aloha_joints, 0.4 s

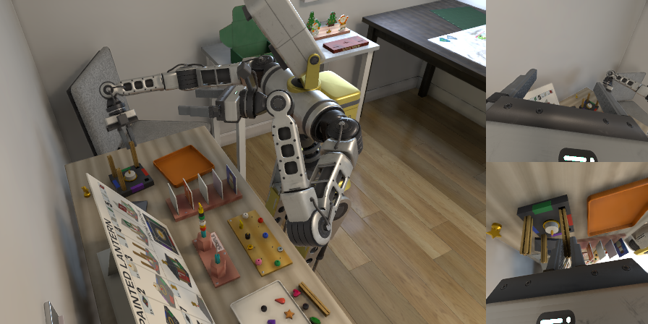R joints 72 43 -61 40 -77 99 78, 537 -348 123, -8 56 -82, -99 -14 0, 14. L joints 72 39 -21 132 -121 76 25, 426 98 514, 78 -62 -7, -62 -76 -19, 110. Torso joints 468. Base. Camera 678 885 1003, -34 -69 -64, -89 45 -1
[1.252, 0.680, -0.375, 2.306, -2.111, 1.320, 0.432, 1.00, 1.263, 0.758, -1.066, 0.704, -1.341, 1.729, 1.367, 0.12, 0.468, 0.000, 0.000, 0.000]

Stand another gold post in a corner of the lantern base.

[1.252, 0.679, -0.376, 2.305, -2.112, 1.320, 0.432, 1.00, 1.243, 0.738, -1.072, 0.661, -1.347, 1.708, 1.328, 0.00, 0.468, 0.000, 0.000, 0.000]
